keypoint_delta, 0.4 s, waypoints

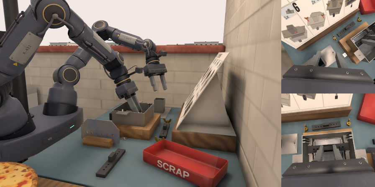R -12 235 821, 45 88 -14, -29 0 -96, 30. L 96 171 1002, 25 89 -38, -84 0 -55, 50. Camera 1154, 0 20 98, 100 -1 0

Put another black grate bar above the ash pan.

R500500500503501511496501488 L500500500
